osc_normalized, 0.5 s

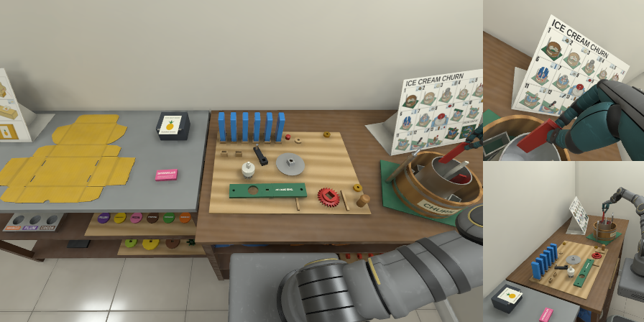R 419 -481 1096, 10 9 -99, 92 -38 6, 0, tips 13 33 105, 14 47 105, 6 38 53. Base. Head 0 52. Camera 14 157 1542, 62 0 -79, 0 -100 0

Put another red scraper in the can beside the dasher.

[-0.036, -0.068, -0.105, 0.116, 0.062, 0.030, 1.00, 0.000, 0.000, 0.000, 0.000, 0.000, 0.000, 0.000, 0.000, 0.000, 0.000, 0.000, 0.000, 0.000, 0.000]
